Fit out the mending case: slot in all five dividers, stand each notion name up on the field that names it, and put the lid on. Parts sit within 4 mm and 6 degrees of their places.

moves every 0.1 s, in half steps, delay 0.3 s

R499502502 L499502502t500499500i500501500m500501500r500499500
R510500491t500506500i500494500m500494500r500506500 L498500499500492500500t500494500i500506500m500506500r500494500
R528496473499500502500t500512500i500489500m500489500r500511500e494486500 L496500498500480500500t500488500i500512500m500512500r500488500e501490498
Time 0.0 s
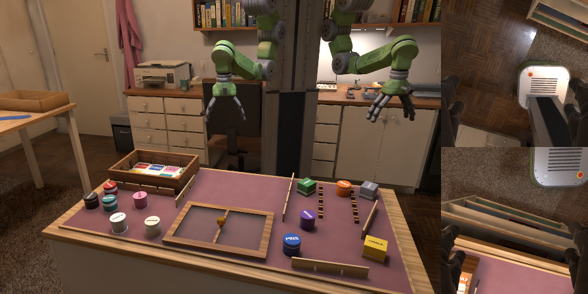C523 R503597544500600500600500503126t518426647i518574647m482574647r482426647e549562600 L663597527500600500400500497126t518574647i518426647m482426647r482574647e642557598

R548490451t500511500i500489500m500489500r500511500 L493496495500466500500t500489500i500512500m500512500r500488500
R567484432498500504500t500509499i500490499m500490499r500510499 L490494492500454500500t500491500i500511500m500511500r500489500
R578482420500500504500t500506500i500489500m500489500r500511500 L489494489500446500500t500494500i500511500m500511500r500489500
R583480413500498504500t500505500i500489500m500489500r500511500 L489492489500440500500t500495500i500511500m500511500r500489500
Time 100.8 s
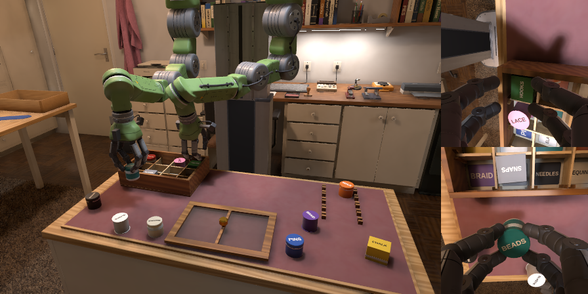C523 R427607462500600498595500467020t519482646i518517646m482516646r482482646e452561538 L477612497511594534469535412037t518527646i518474646m482475646r482526646e530553526

R569518574 L596502408487500501500e531486476
R551522555 L596502408487500501500
R536524539 L596502408486500503500
R520518521 L596504408486500503500i500499500
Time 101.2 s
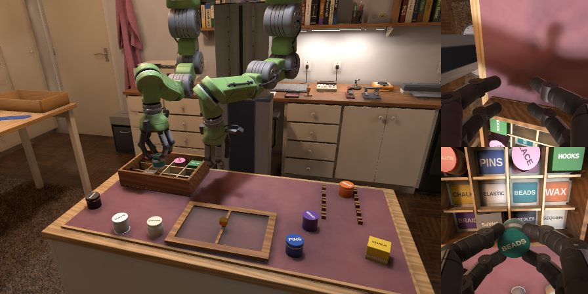C523 R447607482500600499595500467020t519482646i518517646m482516646r482482646e461567556 L499612475507596526468527409034t518526646i518476646m482476646r482524646e539553522

L596502408486500503500
L597500406486500503500
Rm501490497 L596500408486500503500
Rt499508497i501489497m501490497r501512496 L596502408486500503500
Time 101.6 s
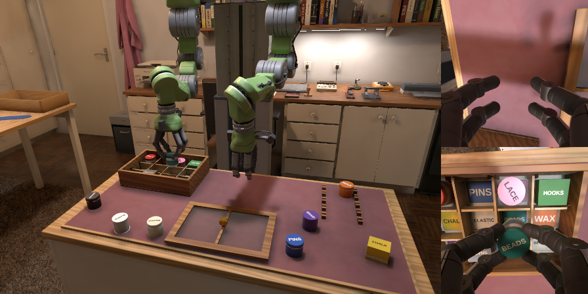C523 R455611491500600499595500467020t519482646i518517646m482516646r482482646e464570565 L519612456505598517468518407036t518526647i518474647m482474647r482526647e545552516

L594502409486500503500
L590502412486500503500
L582504421488500504500
L557518446490500503500
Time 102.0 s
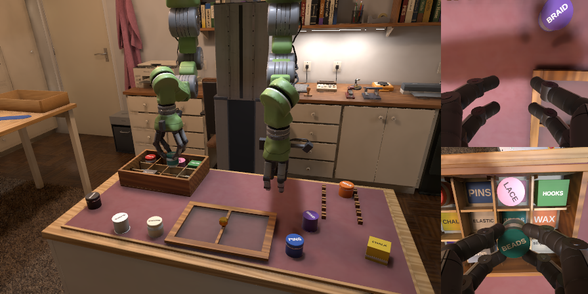C523 R455611491500600500595500468020t519482646i518517646m482517646r482482646e464570565 L540612436502600509468509406037t518526647i518474647m482474647r482526647e552551506

L529530471
Re499506493 L510526491496500500500e503502493
Le501494498
R499502502
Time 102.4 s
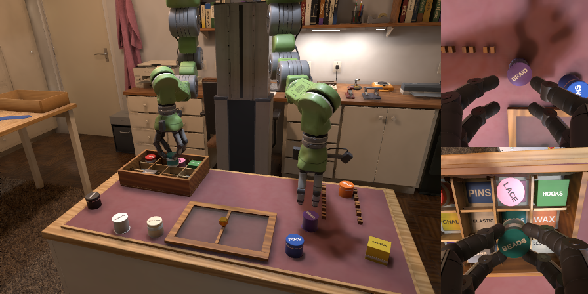C523 R455611491500600500595500468020t518482646i518517646m482517646r482482646e464570565 L556613419500600502468502405037t518526647i518474647m482474647r482526647e558549496

hold
hold
Ri501488496m501489496r501511496
R499502502 L497500501
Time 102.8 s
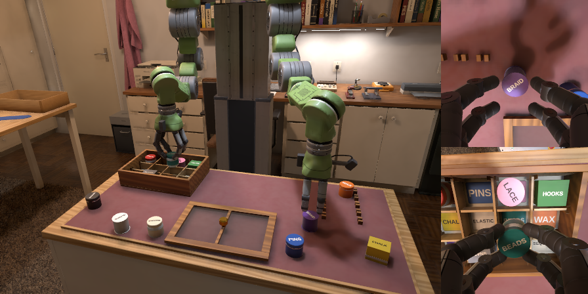C523 R455611491500600500595500468020t518482646i518517646m482517646r482482646e464571565 L558616418499600501468500405037t518526647i518474647m482474647r482526647e559550495

R497502501
hold
hold
hold
R499520502 L498524504
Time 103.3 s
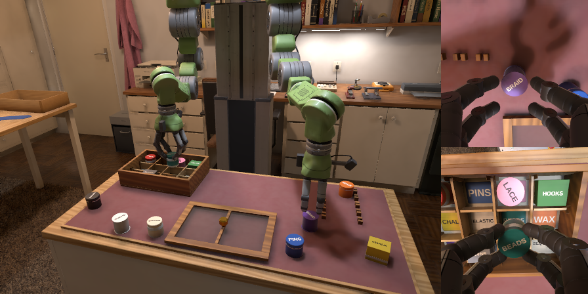C523 R455611491500600500595500468020t518482646i518517646m482517646r482482646e464571565 L557616418499600500468500405037t518526647i518474647m482474647r482526647e559550495

R499540502501500498500 L497544503499500497500
R499550502 L497550503
R499548502500500500500 L497540501t500497500i500503500m500503500r500497500
R501540503 L499526502t500495500i500506500m500505500r500495500
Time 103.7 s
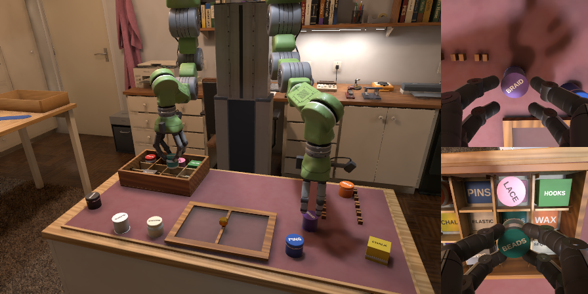C523 R455614491500600500595500468020t518482646i518517646m482517646r482482646e464572565 L557620418500600501468500405037t518526647i518474647m482474647r482526647e559550495

R501530503t500506498i501491497m501491497r501509497 L501512503t500495500m500505500r500495500
Rt500502499i500497499m500497499r500503499 Lt500495500i500506500m500505500r500495500
R498506504t500499500i500501500m500501500r500499500 Lt500495500i500506500m500505500r500495500
Rt500499500i500501500m500501500r500499500 Lt500495500i500506500m500505500r500495500
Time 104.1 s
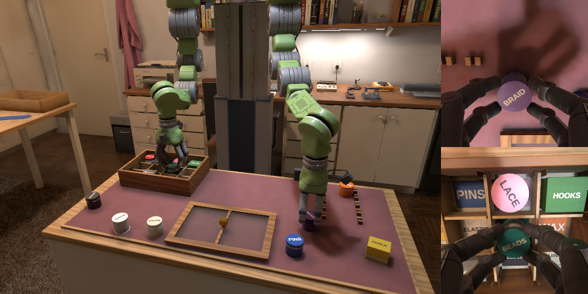C523 R455623491501600501595500468020t518482646i518517646m482517646r482482646e464576566 L557627418501600500468500405030t518523647i518477647m482477647r482523647e558554495

Rt500498500i500502500m500502500r500498500 Lt500500499i500501500m500501500r500494500
Rt500498500i500502500m500502500r500498500 Lt500496498i500506497m500505498r500495498
Rt500497500i500503500m500504500r500497500 Lt500492497i500511495m500510496r500491496
Ri500503500m500503500r500497500 Li500512496m500511496
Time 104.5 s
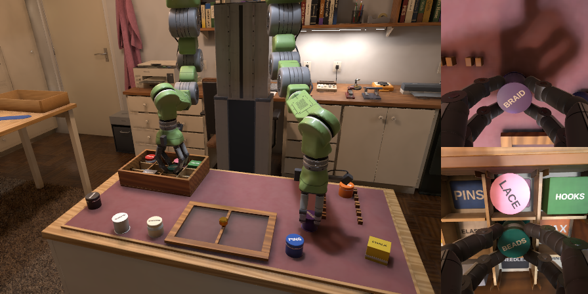C523 R455624491501600500595500468023t519480646i518519647m482519646r482481646e464577566 L557627418501600500468500405023t518519647i518481648m482481647r482519647e558554495

Rt500499500i500503500m500503500r500498500 Li500510497r500491497
Rt500499500 L499500502i500510497
Rr500499500 Lm500509497
R499494502m500501500 L499494502
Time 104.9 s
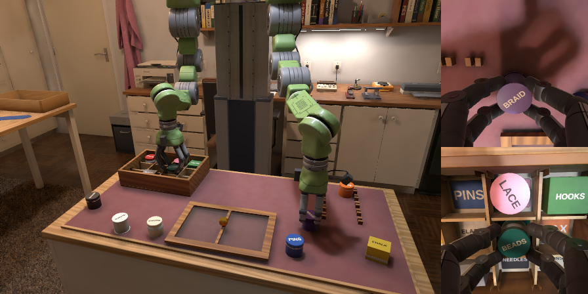C523 R455624491501600500595500468029t519477646i518522647m482522646r482477646e464577566 L557627418501600500468500405020t519518646i518482646m482482646r482518646e558554495

R499486502t500499500i500501500m500502500r500498500 L499484502
R491468505 L499462502
R481452509t500499500i500501500 L497440503
R448454522 L485416511
R417468535 L468410521499500502500
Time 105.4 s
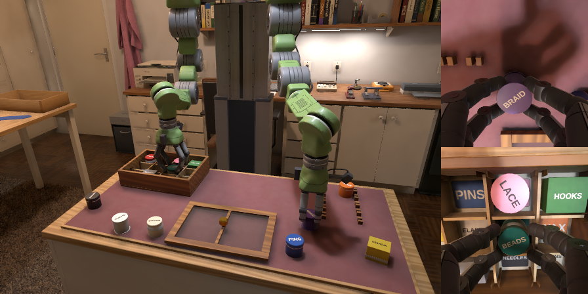C523 R455622491501600500595500468032t519476646i518524647m482524647r482476646e464577566 L557626418501600500467500405020t519518646i518482646m482482646r482518646e558554495

R396482542 L433438537497502501500t500492497i500512496m500511496r500489496
R387490544 L402476555495502502500i500514495m500512495r500488495
R384494545 L386498561495500502500t500491497m500513495r500487495
R386494546 L385502563495500502500m500513496
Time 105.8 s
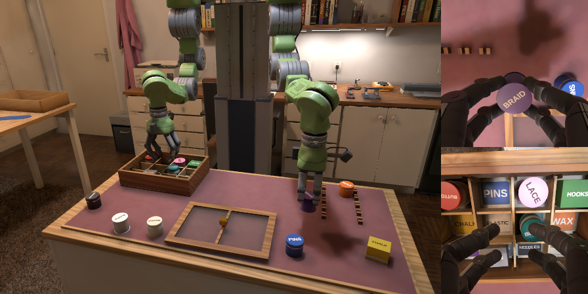C523 R445613495501600500595499468033t519475646i518525647m482525647r482475646e462572567 L554610420500600499467499405020t519518646i518482646m482482646r482518646e557549498

R389494545 L386504561496500505500
R388490547 L388504562496502505500i500514495
R392486553 L390502563494502504500
R398482558 L390502563494500504500e470506535
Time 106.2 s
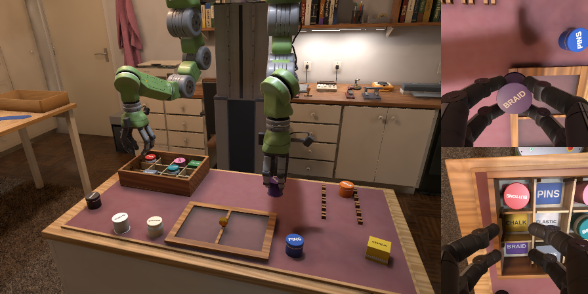C523 R421611504502600500595499468034t519475646i518525647m482525647r482475646e457570568 L532606431499600494467494406019t519517646i518482646m482483646r482517646e550553510

R409480560 L388502562494500504500
R420480558 L389502560494502504500
R440484547 L391504561496502505500
R459486533 L391500561496500505500
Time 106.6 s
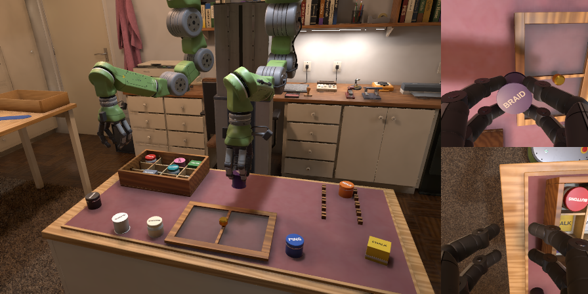C523 R398608515502600500595499468034t519475646i518525647m482525647r482475646e450566567 L508607444497599490467489406019t519517646i518482646m482483646r482517646e543557519

R480494518 L391500559494500504500
L391502561494502504500
R504500502499502502500 L391502561494502504500
R504500500 L391500561494502504500
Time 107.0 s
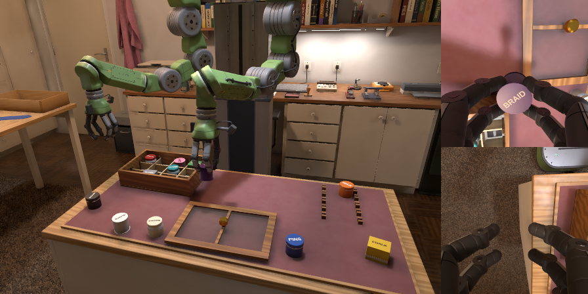C523 R384604525501600500595499468034t519475646i518525647m482525647r482475646e444562568 L483607457495599486466485407019t519517646i518482646m482483646r482517646e536558524

L391500561494502504500
L391500561494500504500
L391502559493500506500
L391500559493502506500
